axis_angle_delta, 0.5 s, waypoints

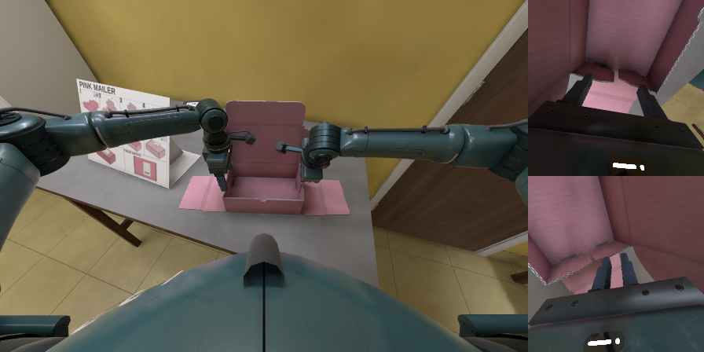R 494 -126 936, 48 -2 -88, 88 -5 48, 18. L 478 118 923, 1 -1 -100, -100 2 -1, 79. Base. Head 0 48. Camera 105 -1 1337, 67 0 -74, 0 -100 0

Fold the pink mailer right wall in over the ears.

right position: -1.8 -6.5 -1.4; rotation: 0.28 0.28 -0.92 46.2; gripper: 4.0
left position: 0.0 0.2 -1.4; rotation: 0.50 0.78 0.37 0.8; gripper: 8.0
base: 0.0 0.0 0.0
